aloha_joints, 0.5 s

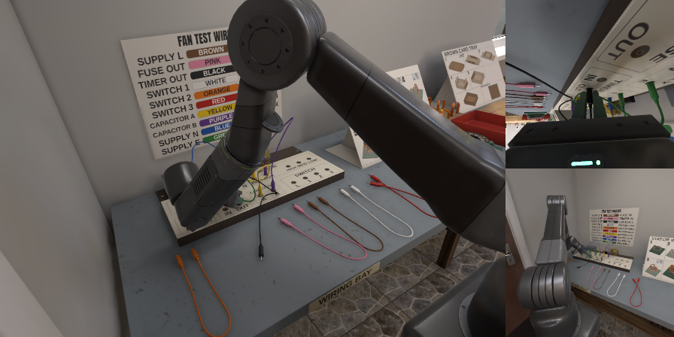R joints -38 63 76 -54 63 134, 636 200 872, 36 -64 -68, 87 50 -1, 11. Torso joints 481. Base. Camera 29 431 1335, 78 -38 -49, -48 -88 -9
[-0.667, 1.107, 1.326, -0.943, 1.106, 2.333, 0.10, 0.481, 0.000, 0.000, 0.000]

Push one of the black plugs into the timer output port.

[-0.669, 1.103, 1.329, -0.938, 1.102, 2.334, 0.21, 0.481, 0.000, 0.000, 0.000]
